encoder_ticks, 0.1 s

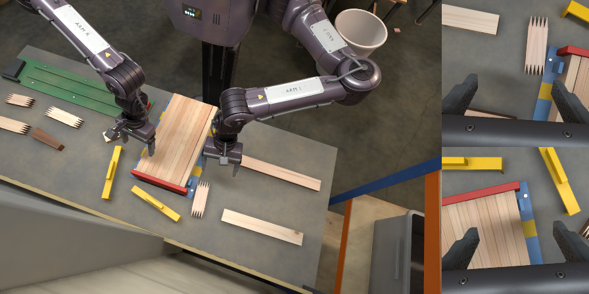R joints 102 24 -113 100 -68 -8 -8, 523 -86 162, 28 -3 -96, -13 -99 0, 92. L joints 91 49 -99 112 -75 -23 -21, 509 197 167, 36 5 -93, 14 -99 0, 92. Torso joints 797. Base. Camera 745 232 933, -38 -7 -92, -33 94 6
3210,2323,765,3182,1272,1953,1959,92,3083,2604,920,3323,1200,1787,1815,92,797,0,0,2048

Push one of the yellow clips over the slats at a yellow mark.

3194,2300,777,3107,1222,1969,2076,92,3077,2531,928,3258,1221,1789,1768,92,797,0,0,2048
